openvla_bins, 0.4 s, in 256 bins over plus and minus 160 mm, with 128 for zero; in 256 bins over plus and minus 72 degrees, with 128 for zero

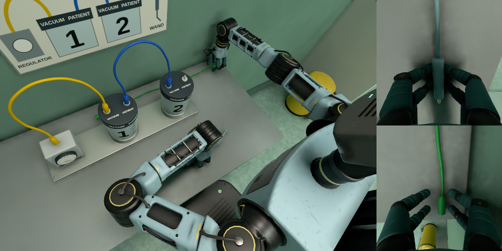R 133 -312 1102, -15 48 86, -48 -80 36, 32, tips 18 -24 131, 19 24 131, -19 26 131, -19 -26 131. L 34 128 868, -13 46 88, 54 78 -33, 12, tips 18 12 129, 19 -16 130, -19 -15 131, -19 13 130. Base. Camera 831, 13 -46 -88

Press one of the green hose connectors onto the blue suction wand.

128 129 130 128 128 128 37 128 133 128 128 122 128 128 123 128 128 133 128 128 128 128 128 128 128 0 128 128 128 128 128 128 128 128 128 128 128 128 128 128 128
